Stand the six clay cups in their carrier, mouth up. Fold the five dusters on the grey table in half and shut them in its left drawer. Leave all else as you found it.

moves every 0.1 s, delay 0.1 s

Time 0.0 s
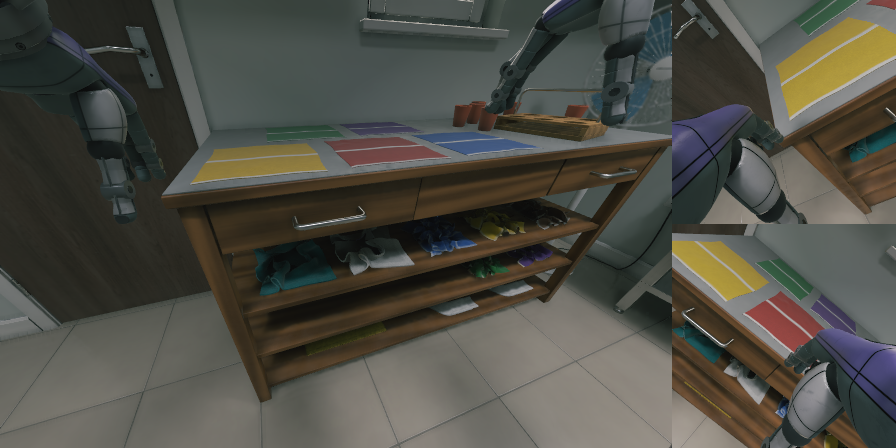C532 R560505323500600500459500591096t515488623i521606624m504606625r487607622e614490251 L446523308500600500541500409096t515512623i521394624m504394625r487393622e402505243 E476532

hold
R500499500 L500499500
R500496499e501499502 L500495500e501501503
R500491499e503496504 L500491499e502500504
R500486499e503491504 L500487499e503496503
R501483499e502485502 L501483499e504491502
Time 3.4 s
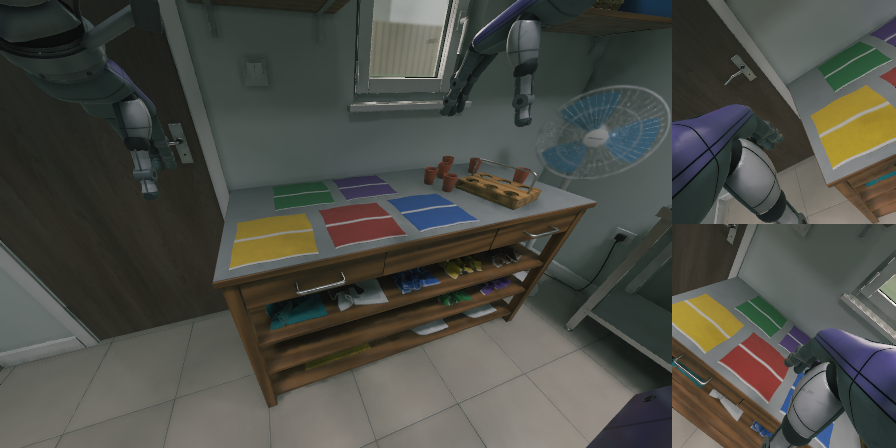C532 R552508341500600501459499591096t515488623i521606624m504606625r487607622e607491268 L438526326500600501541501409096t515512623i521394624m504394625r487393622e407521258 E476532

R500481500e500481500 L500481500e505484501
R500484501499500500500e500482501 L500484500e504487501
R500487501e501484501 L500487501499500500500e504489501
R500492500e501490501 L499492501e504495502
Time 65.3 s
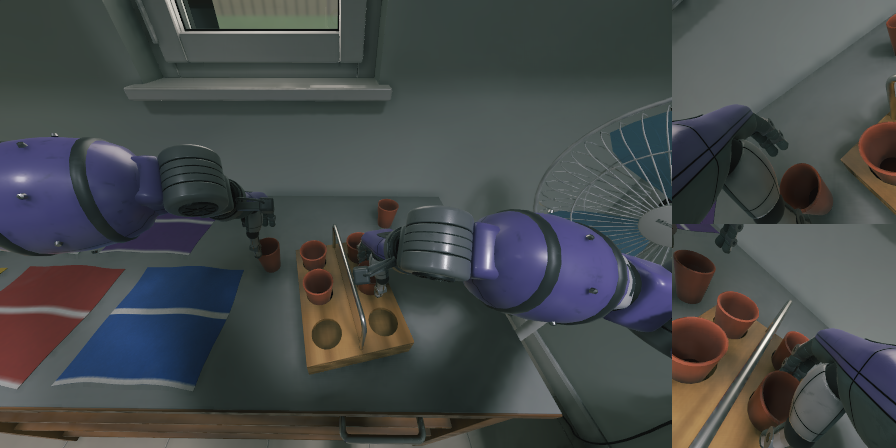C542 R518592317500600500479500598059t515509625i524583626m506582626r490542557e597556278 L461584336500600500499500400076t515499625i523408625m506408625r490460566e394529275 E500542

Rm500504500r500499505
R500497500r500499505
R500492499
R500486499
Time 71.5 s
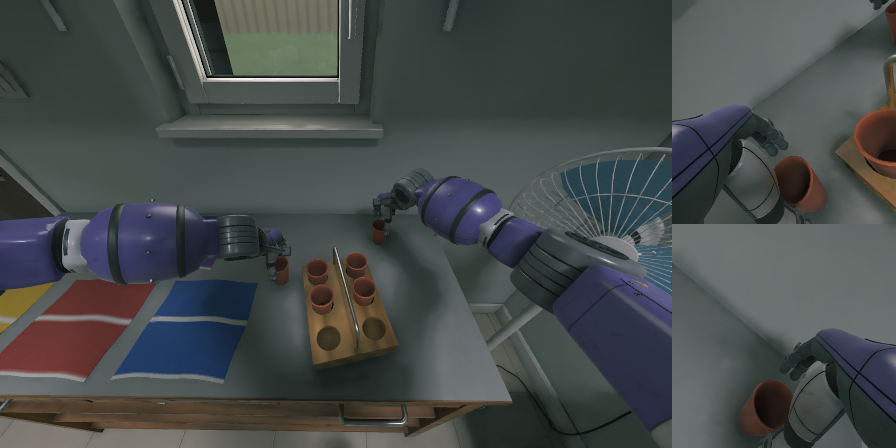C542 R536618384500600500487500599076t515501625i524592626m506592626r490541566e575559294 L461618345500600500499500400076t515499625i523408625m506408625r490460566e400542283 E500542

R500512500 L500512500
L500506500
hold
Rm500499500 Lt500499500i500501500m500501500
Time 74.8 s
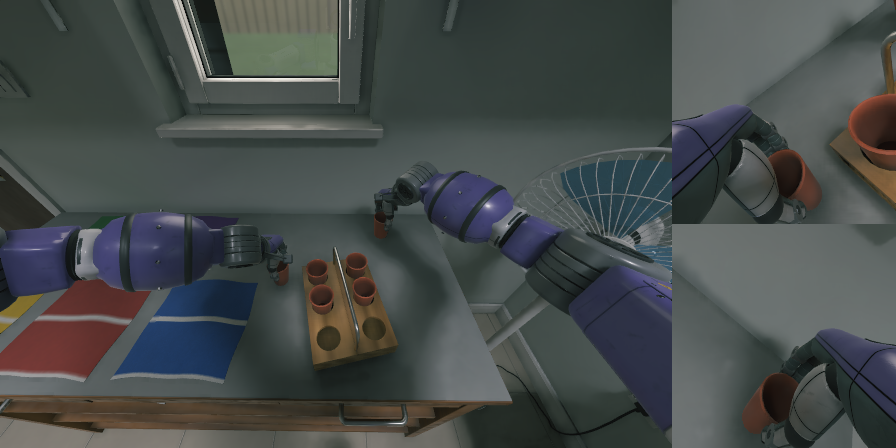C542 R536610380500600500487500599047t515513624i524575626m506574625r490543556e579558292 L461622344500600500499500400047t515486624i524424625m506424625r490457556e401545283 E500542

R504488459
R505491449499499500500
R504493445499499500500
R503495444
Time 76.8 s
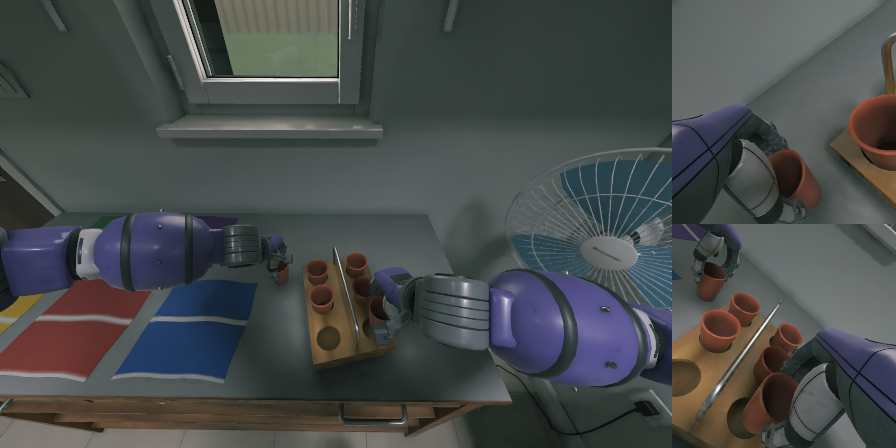C542 R523608306500600500480500598047t515513624i524575626m506574625r490543556e604564269 L461623345500600500499500400047t515486624i524424625m506424625r489457556e401545283 E500542

hold
R500500500
Rt499516498i500493499r500501500
R500504500
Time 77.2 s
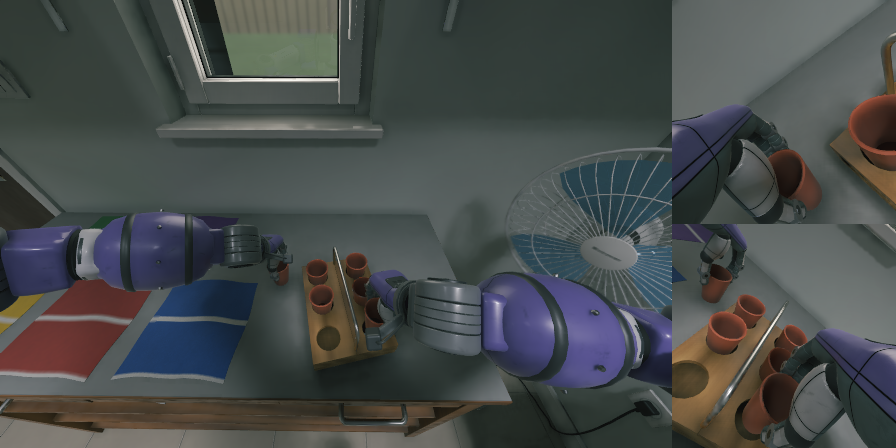C542 R522608306500600500480500598047t515513624i524575626m506574626r490543556e602566270 L461623345500600500499500400047t515486624i524424625m506424625r489457556e401545283 E500542

R500511501
R501515501
R500514500
R500513499
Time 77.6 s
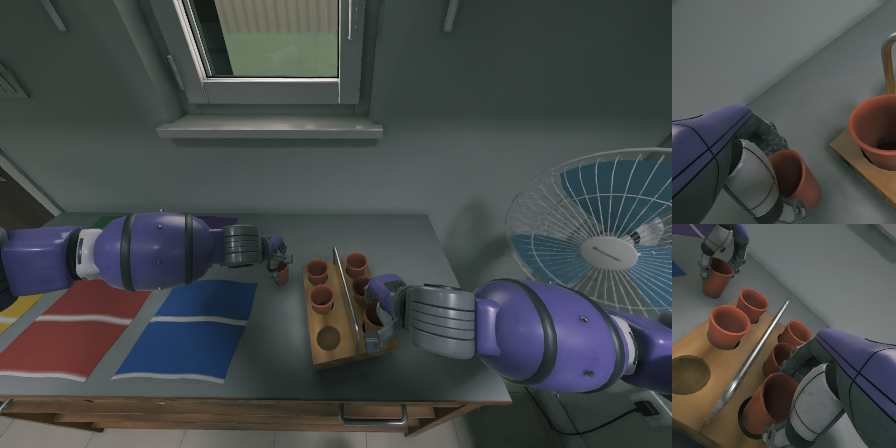C542 R522613306500600500480500598047t514513624i524575626m506574626r490543556e602567269 L461623345500600500499500400047t515486624i524424625m506424625r489457556e401545283 E500542

R500513500t502516498m499491497
R500510500e501501499
R500506500
R500504501
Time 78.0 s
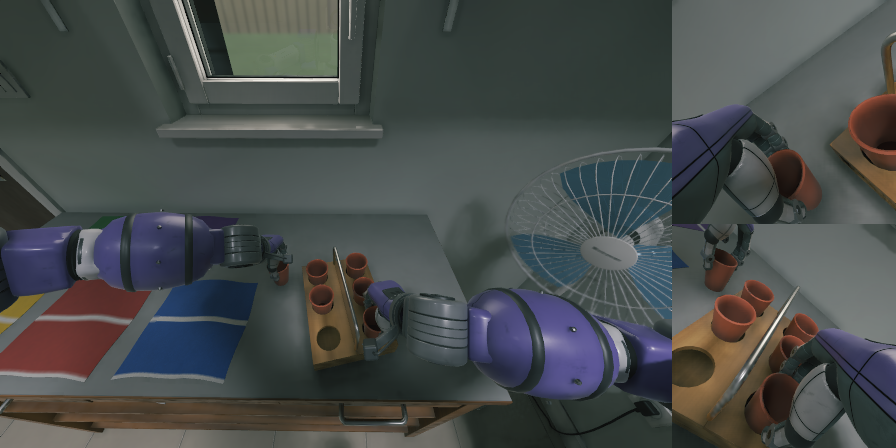C542 R522617306500600500479500598047t515513624i524575626m506574625r490543556e602569267 L461623345500600500499500400047t515486624i524424625m506424625r489457556e401545283 E500542

R500504500
R500503500
hold
hold
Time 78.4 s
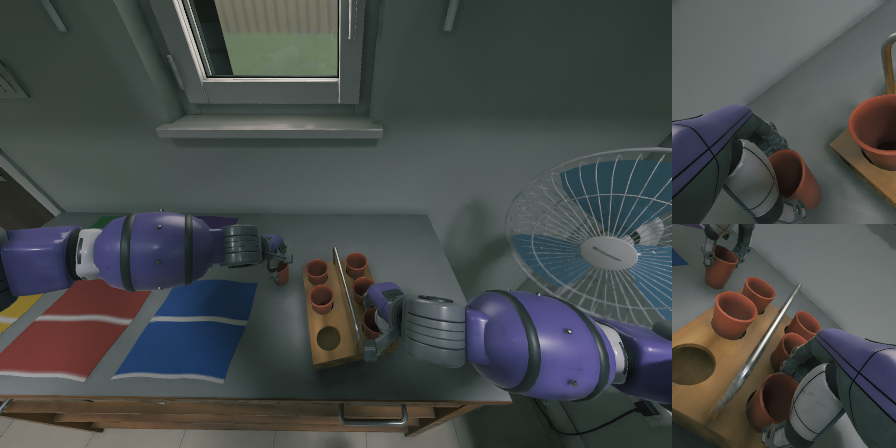C542 R522619306500600500480500598047t515513624i524575626m506573625r490543556e602569267 L461622345500600500499500400047t515486624i524424625m506424625r489457556e401545283 E500542

Rt501514498m500492498
Rt500506499i500497499m500496499
Rt500499500i500501500m500501500
hold
Rt500499500i500502500m500502500
Rt500499500i500503500m500502500
Rt500497500i500504500m500504500
Rt500495500i500508500m500511500r500498504
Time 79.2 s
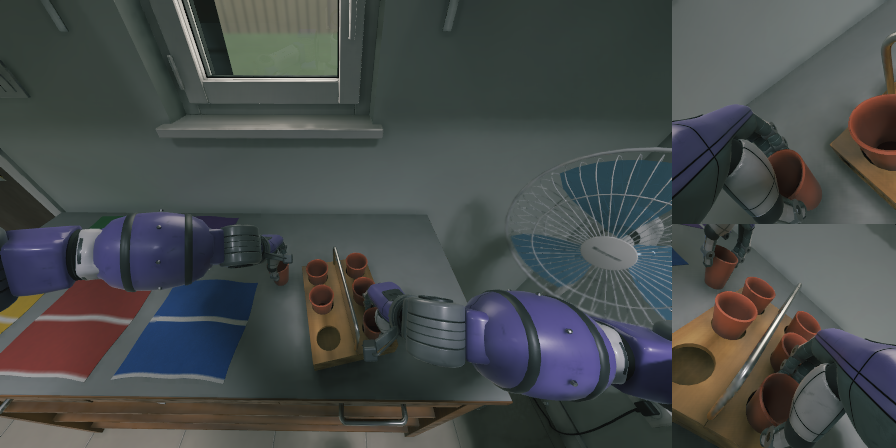C542 R522619306500600500480500598052t515510624i524578625m506576625r490543556e602569267 L461622345500600500499500400047t515486624i524424625m506424625r489457556e401545283 E500542

Rt500497500i500506500m500512500r500497506
Rt500501500m500506500r500497507
Ri499501500r500499505
R500498499m501498500r500500504
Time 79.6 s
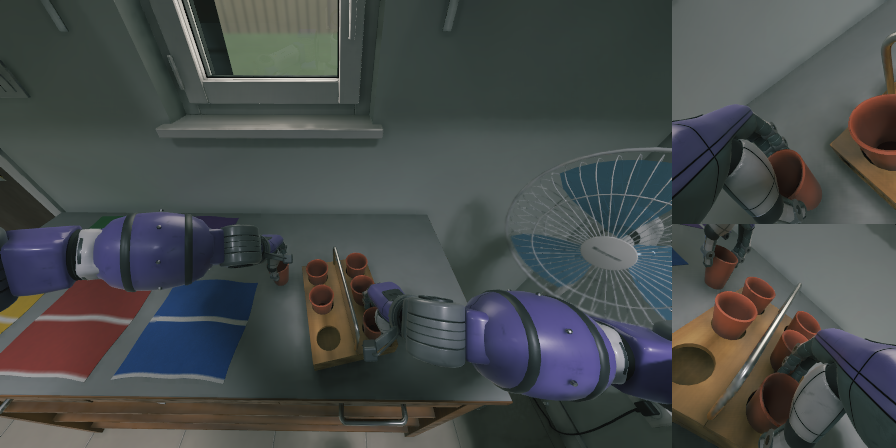C542 R522619306500600500480500598064t515507624i524585625m506587625r490540562e602569267 L461622345500600500499500400047t515486624i524424625m506424625r489457556e401545283 E500542

R500494498
R500488499
R500483500
R500480500
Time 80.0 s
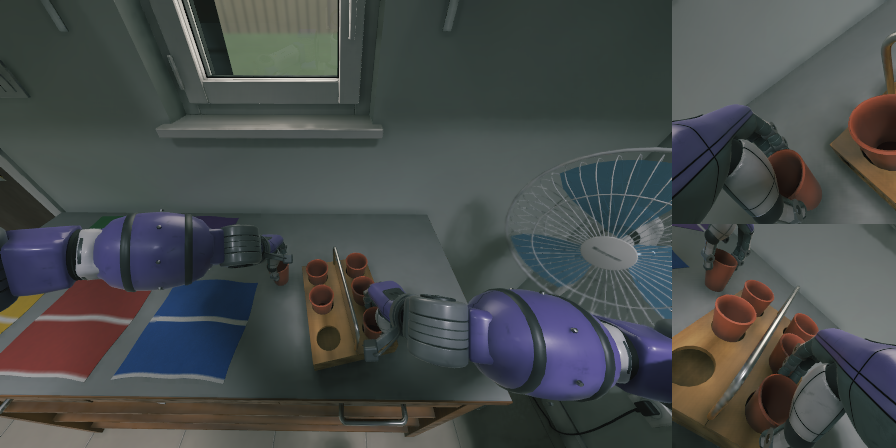C542 R522616306500600500480500598061t515509624i523585625m507585625r490540566e602569268 L461622345500600500499500400047t515486624i524424625m506424625r489457556e401545283 E500542

R500480500
R500486500
R500494500
hold
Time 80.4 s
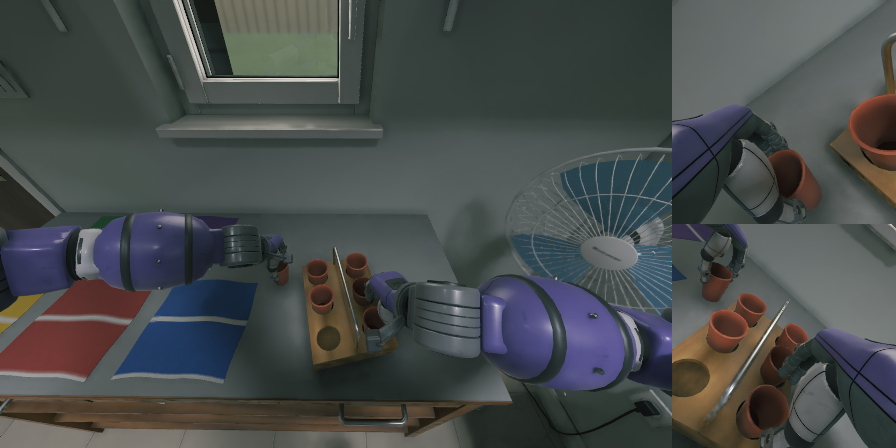C542 R522609306500600500480500598061t515509624i523585625m507585625r490540566e602566270 L461622345500600500499500400047t515486624i524424625m506424625r489457556e401545283 E500542

hold
R507487505500501500500
R514475511500503500500e509481503
R518473515500504500500e511478501
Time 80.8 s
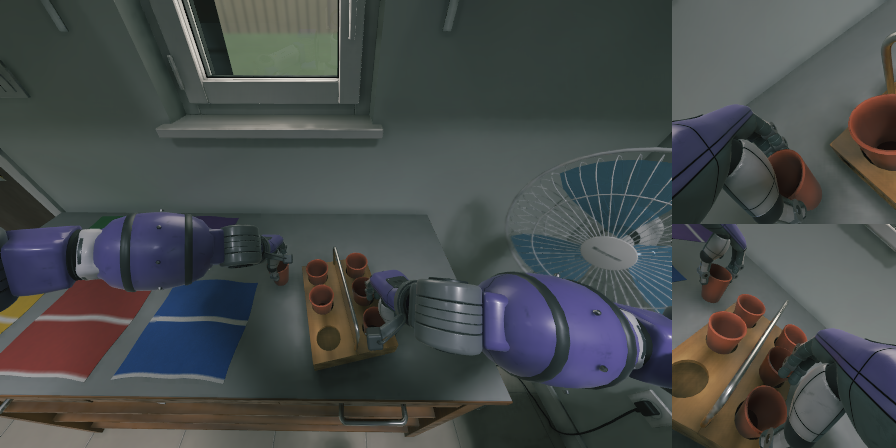C542 R523607306500600500480500598061t515509624i523585625m507585625r490540566e603565270 L461623345500600500499500400047t515486624i524424625m506424625r489457556e401545283 E500542

R519476517500504500500e511480499 L500497500
R521479519500505500500 L500485498e497489500
R522482519500505500500 L500473496
R523484522500505500500 L500469494
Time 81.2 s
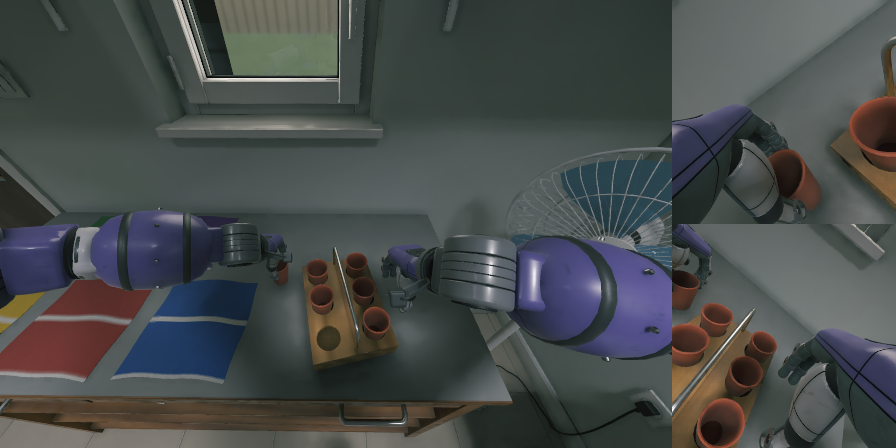C542 R531596313500600500486500599061t515509624i523585625m507585625r490540566e608556269 L461620344500600500499500400047t515486624i524424625m506424625r489457556e400543283 E500542

R525485524500505500500 L501474490
R527487526500506500500 L502482484500498500500
R528489528500506500500 L505487478500497500500
R530491530500506500500 L509491470500496500500e498496498
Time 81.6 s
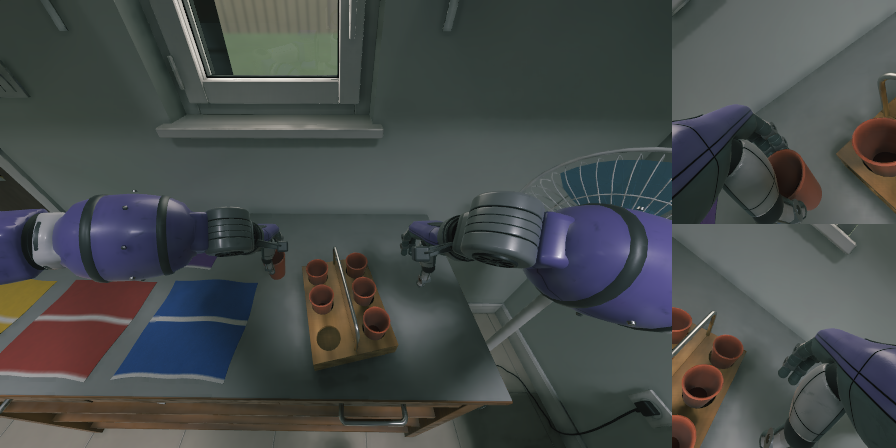C542 R541590323500600500494500600061t515509624i523585625m507585625r490540566e612551267 L461609340500600500500500400047t515486624i524424625m506424625r489457556e397539281 E500542

R529494529500505500500 L513492463500496500500
R520497519 L516494459500496500500
L518496457499496500500
L519496461499496500500
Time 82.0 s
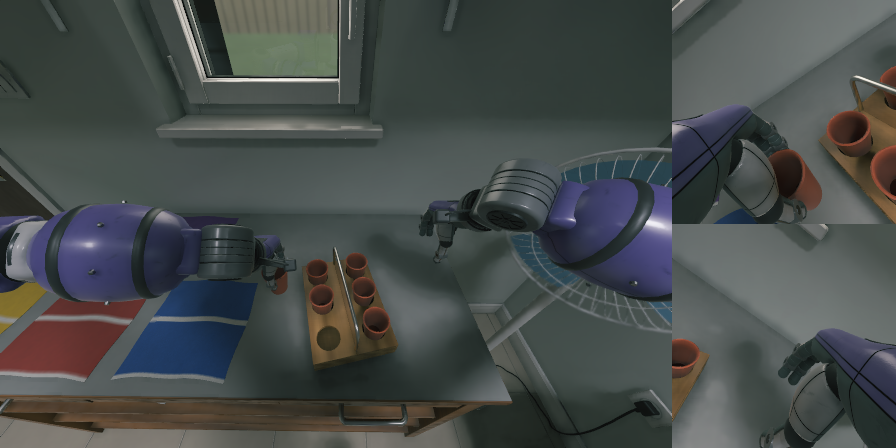C542 R552587334499600499501501600061t515509624i523585625m507585625r490540566e613548265 L466606326500600501506501400047t515486624i524424625m506424625r489457556e396539280 E500542

L520497467499496500500e518506515
R500500500 L521499474500496501500e522506518
L522501478500496501500e525508519
L524502481499497500500e528510518
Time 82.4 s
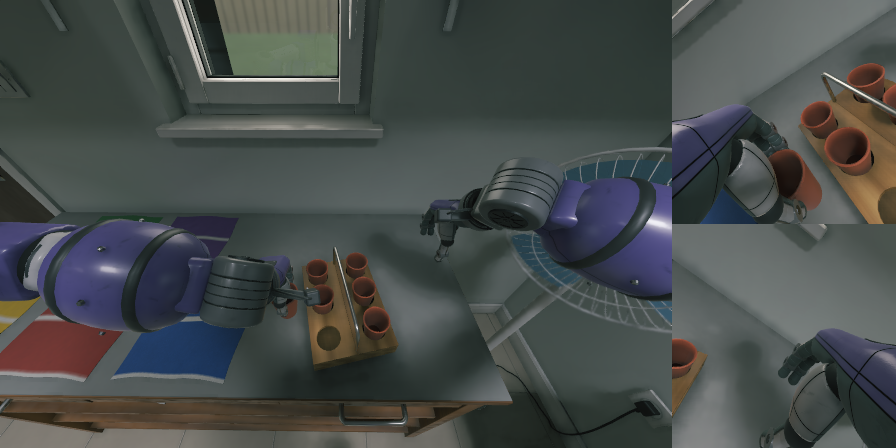C542 R552587334500600500501500600061t515509624i523585625m507585625r490540566e614548265 L474605311500600500512500401047t515486624i524424625m506424625r489457556e403542286 E500542

L525504482499497500500e531513518
L528503485500497500500e535513518
L530505486500497500500e538514516
L531506489499497500500e539515514
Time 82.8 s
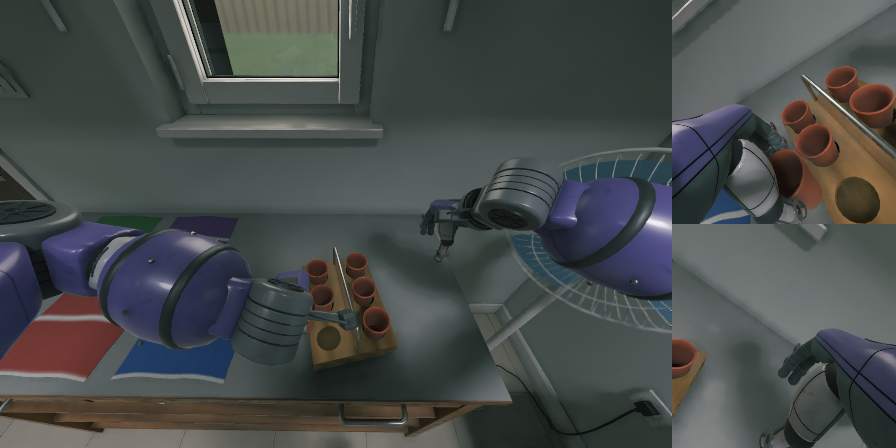C542 R552587334500600500501500600061t515509624i523585625m507585625r490540566e614548265 L485606304500600500517500401047t515486624i524424625m506424625r489457556e416547293 E500542

L530507491499497500500e539509513
L520505495500498500500e526503509
hold
hold
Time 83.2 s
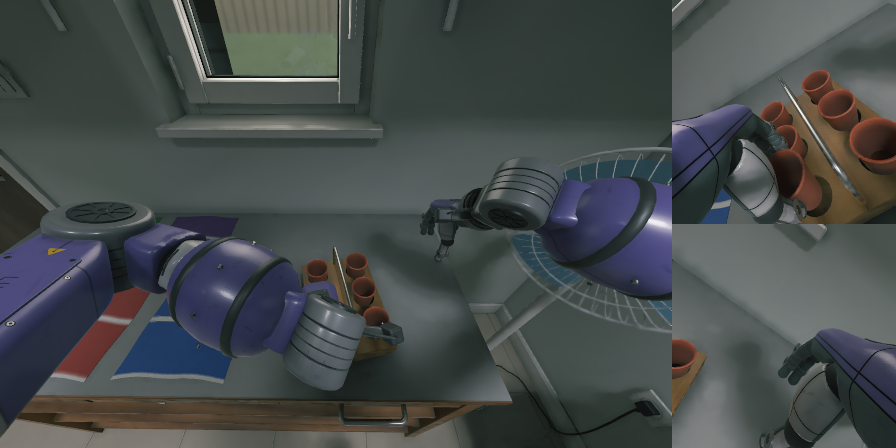C542 R552587334500600500501500600061t515509624i523585625m507585625r490540566e613548265 L496608300500600500520500402047t515486624i524424625m506424625r489457556e430550298 E500542

hold
hold
hold
L500506501
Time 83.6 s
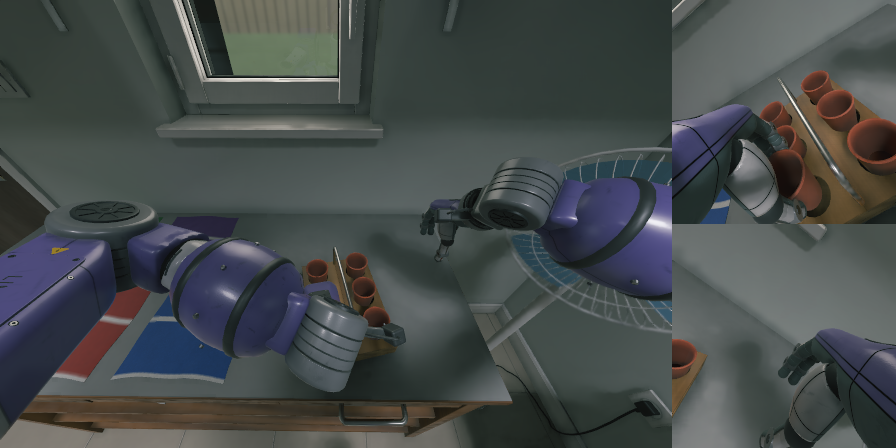C542 R552587334500600500500500600061t515509624i523585625m507585625r490540566e614548265 L496608300500600500520500402047t515486624i524424625m506424625r489457556e430550298 E500542

L500513501
L500516500
L500514500
L500513500
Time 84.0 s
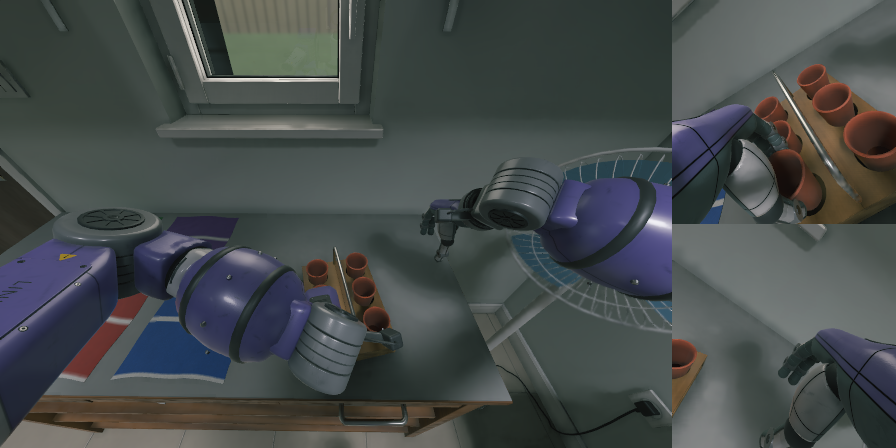C542 R552587334500600500501500600061t515509624i523585625m507585625r490540566e614548265 L496613300500600500520500402047t515486624i524424625m506424625r489457556e430553298 E500542

L500512500
L500510499
L500506500
L500504500e501499501
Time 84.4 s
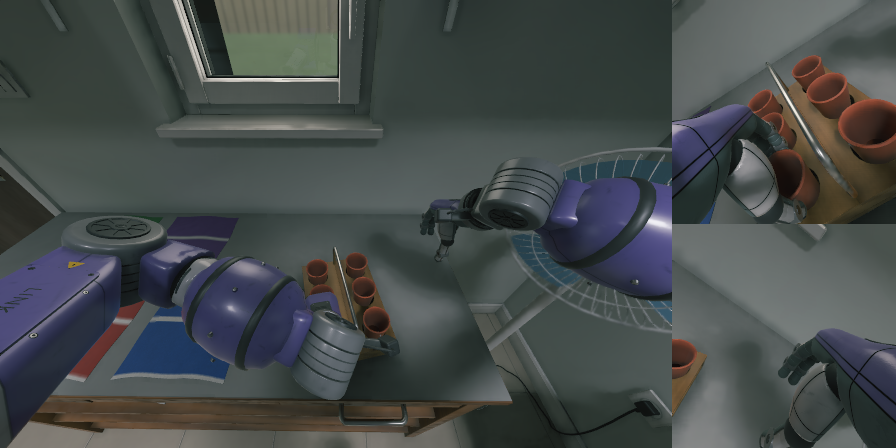C542 R552587334500600500501500600061t515509624i523585625m507585625r490540566e614548265 L496618300500600500520500402047t515486624i524424625m506424625r489457556e431556297 E500542

L500503500
L500502500
hold
hold
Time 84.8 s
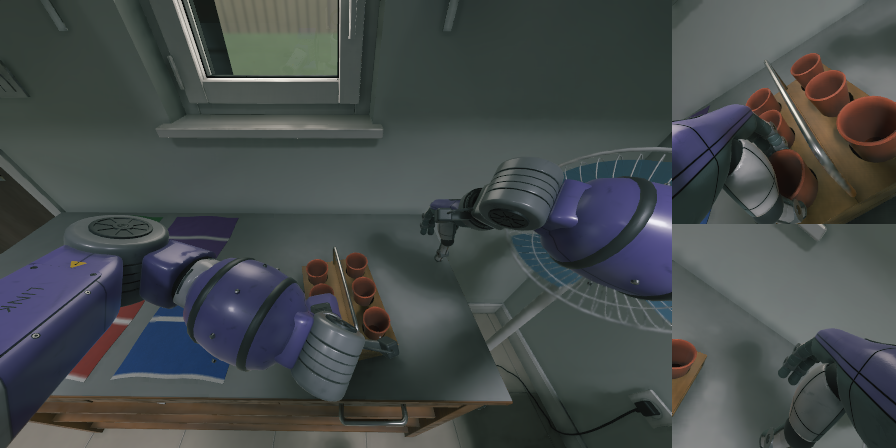C542 R552587334500600500500500600061t515509624i523585625m507585625r490540566e614548265 L496619300500600500520500402047t515486624i524424625m506424625r489457556e431555297 E500542

Lt501488499i500506499m500506499
Lt500496500i500502500m500502500
Lt500501500i500499500m500499500
Lt500501500i500499500m500499500
Lt500501500i500498500m500498500
Lt500502500i500498500m500498500
Lt500505500i500493500m500493500r500501502
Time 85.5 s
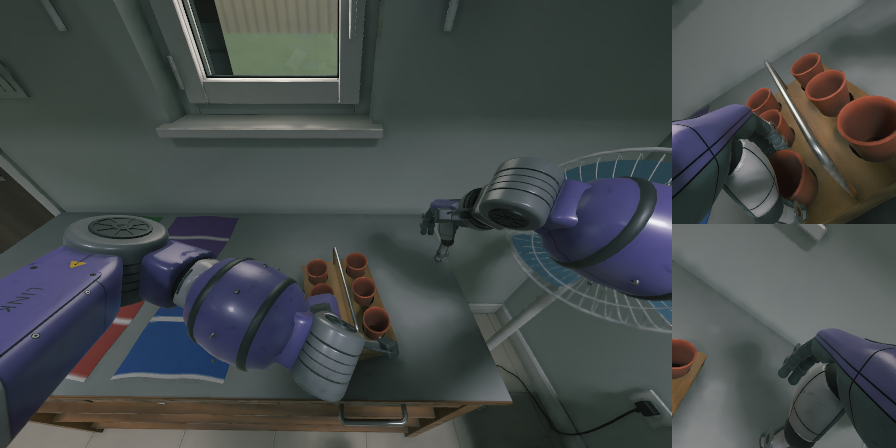C542 R552587334500600500500500600061t515509624i523585625m507585625r490540566e614548265 L496619300500600500520500402051t515489624i524422626m506422626r489457556e431556297 E500542

Lm500491500r500501505
Lt500501500m500491500r501503506
Lm500493499r501502506
Lr500501505
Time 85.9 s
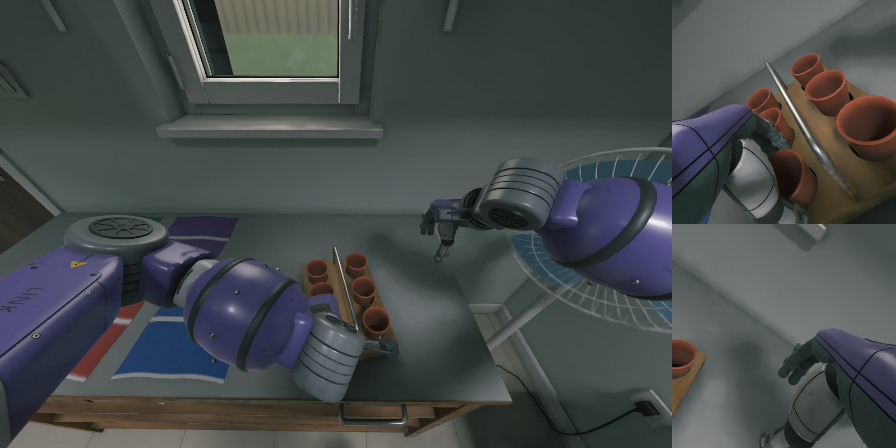C542 R552587334500600500500500600061t515509624i523585625m507585625r490540566e614548265 L496619300500600500520500402062t515493624i524416626m506415626r490459560e431556297 E500542

L500496500
L500492499m499500500r500500502
L500486499m500503501
L500482499
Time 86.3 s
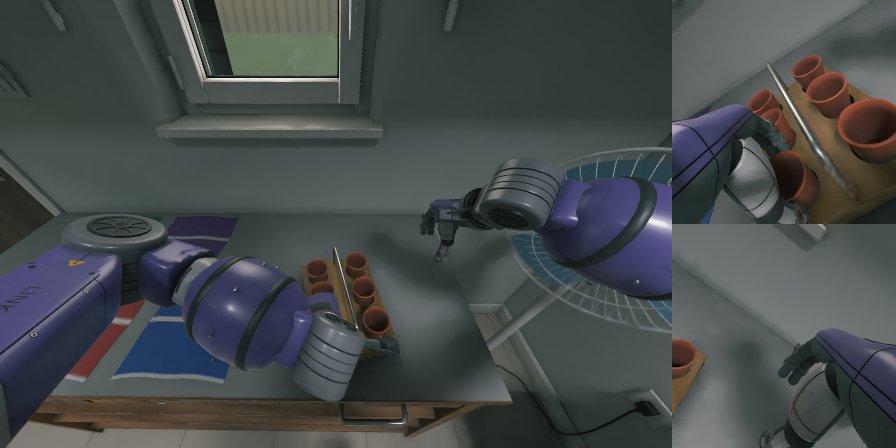C542 R552587334500600500500500600061t515509624i523585625m507585625r490540566e614548265 L496617300500600500520500402063t515492624i524416626m506411625r490460565e431555297 E500542

L500480500m500503500e500487503
L500481500e502483505
L500488500m500501500e502486504
hold
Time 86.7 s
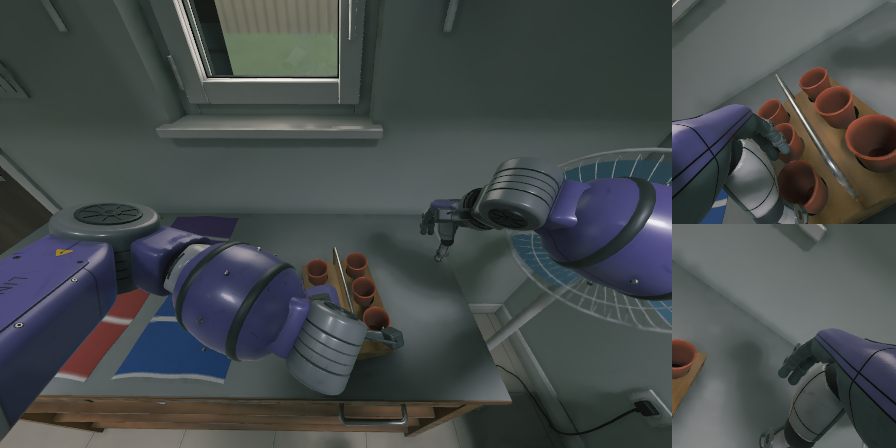C542 R552587334500600500500500600061t515509624i523585625m507585625r490540566e614548265 L496610300500600500520500402061t515492624i524416626m506415625r490460566e431550298 E500542

hold
L500500500
L499498501
L493487505500502500500
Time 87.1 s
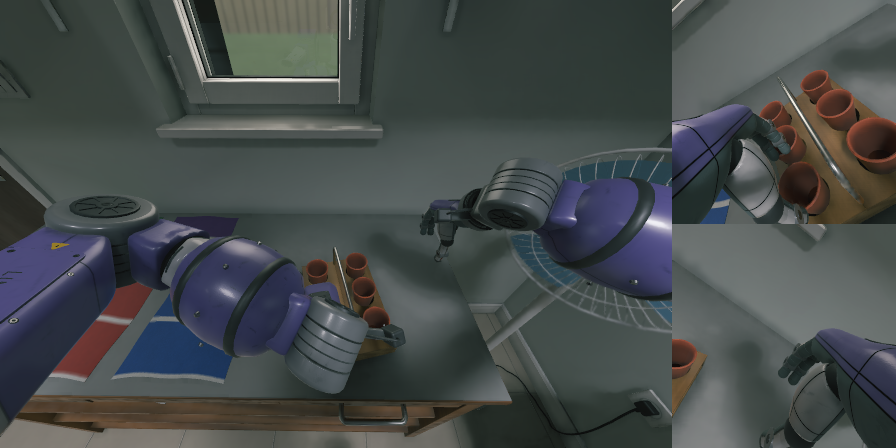C542 R552587334500600500501500600061t515509624i523585625m507585625r490540566e614548265 L496609300500600500520500402061t515492624i524416626m506415625r490460566e431549299 E500542

L486476510500503500500
L481472514500504500500
L479476516500504500500
L477481517500504500500e467478488
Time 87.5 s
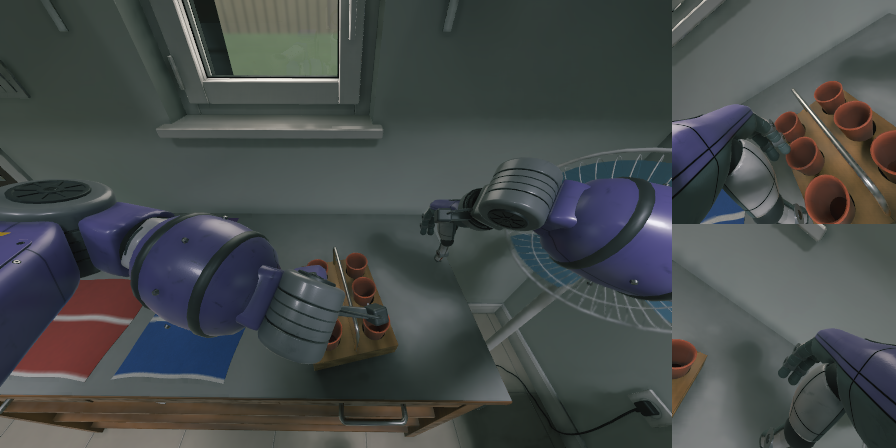C542 R552587334500600500500500600061t515509624i523585625m507585625r490540566e614548265 L490600304500600500516500401061t515492624i524416626m506415625r490460566e423543297 E500542

L475484519500504500500
L474485521500504500500
L473486521500504500500
L470488524500505500500
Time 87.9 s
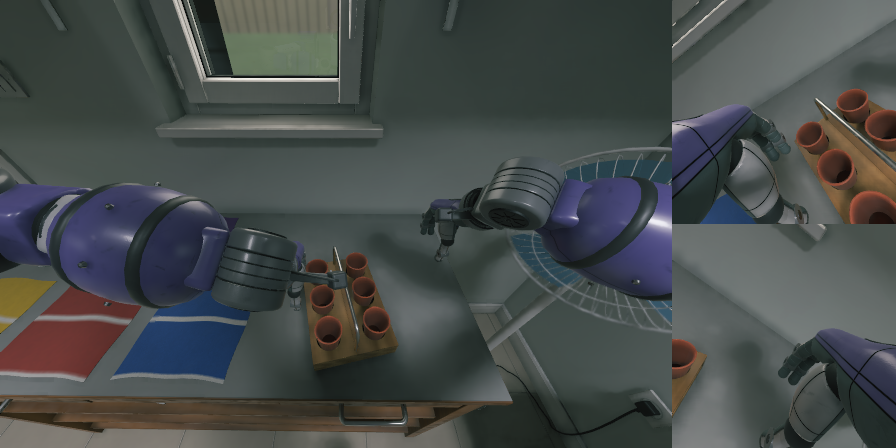C542 R552587334500600500500500600061t515509624i523585625m507585625r490540566e614548265 L480592312500600500510500401061t515492624i524416626m506415625r490460566e409534291 E500542

L468490525500505500500
L466491527500504500500e471490472
L465492528501504500500e475491473
L463495530501504500500e478494474
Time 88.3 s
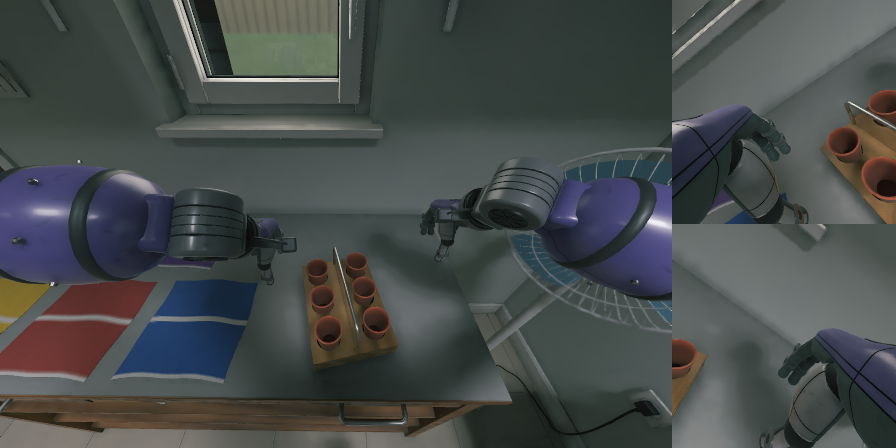C542 R552587334500600500500500600061t515509624i523585625m507585625r490540566e614548265 L467589323500600500504500400061t515492624i524416626m506415625r490460566e396531280 E500542

L464498529500504500500
L476498519
L491499507
hold
